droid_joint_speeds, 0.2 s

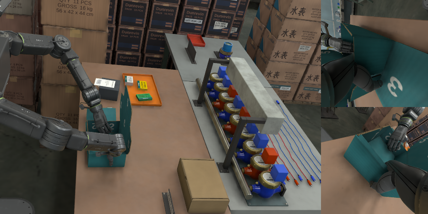R joints 79 24 -111 56 129 -48 -85, 586 -117 862, 12 -10 -99, -11 99 -11, 10, tips 14 37 101, 18 60 105, 4 60 104, -10 59 102, -23 84 88. L joints 75 40 -111 89 64 -19 -39, 568 129 855, 57 14 -81, 1 98 17, 20, tips 13 -19 104, 17 -49 101, 4 -55 105, -11 -55 102, -23 -57 92. Torso joints 789. Base. Camera 424 -1370 2053, 21 81 -55, 97 -14 18

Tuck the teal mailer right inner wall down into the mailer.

[0.00, 0.00, 0.00, -0.01, 0.00, 0.00, 0.00, 1.00, 0.000, 0.000, 0.000, 0.000, 0.000, 0.000, 0.000, 0.000, 0.000, 0.000, 0.000, 0.000, 0.000, -0.007, 0.002, 0.15, 0.02, -0.09, 0.05, 0.36, -0.01, -0.15, 0.68, -0.001, -0.018, 0.003, -0.001, 0.037, 0.002, -0.005, -0.003, 0.000, 0.000, 0.008, -0.001, 0.002, 0.011, 0.001, 0.000, 0.000, 0.000, 0.00]
